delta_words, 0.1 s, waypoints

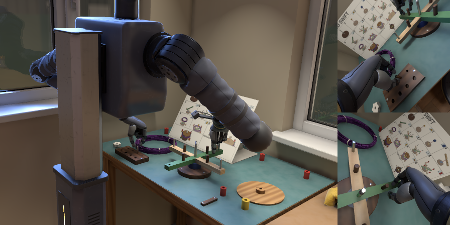R 209 575 1443, -1 100 0, 8 0 100, 10, tips 15 29 124, 16 64 126, 6 43 74, -10 40 66, -21 40 59. L -114 593 1518, -1 100 0, -91 -1 -40, 7, tips 15 -31 124, 16 -62 125, 7 -44 74, -10 -41 66, -21 -39 59. Base. Camera 658, 1 28 96, 100 -4 0

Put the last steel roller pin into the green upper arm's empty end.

Rt500500500i500500500m500500499l499500500 L down 11 tipright 1 close 1t500500500i500500500m499500499r500500500l499500499 B500500500
